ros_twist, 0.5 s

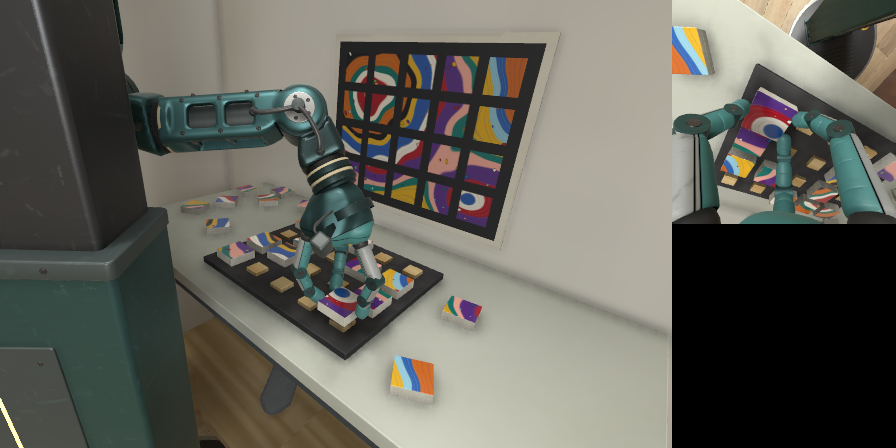R 19 -295 899, 1 1 -100, 70 71 1, 45, tips 0 -53 153, 17 10 153, -17 10 152. Base. Camera -405 -261 1194, 91 -7 -41, -5 -100 6

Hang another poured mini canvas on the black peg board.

twist: {linear: {x: 0.003, y: -0.004, z: -0.019}, angular: {x: 0.00, y: 0.00, z: 0.00}}
gripper: {position: 0.030}
thumb: {thumb_x: 0.000, thumb_y: 0.000, thumb_z: 0.000}
index: {index_x: 0.000, index_y: 0.000, index_z: 0.000}
middle: {middle_x: 0.000, middle_y: 0.000, middle_z: 0.000}
cmd_vel: {linear: {x: 0.000, y: 0.000}, angular: {z: 0.000}}
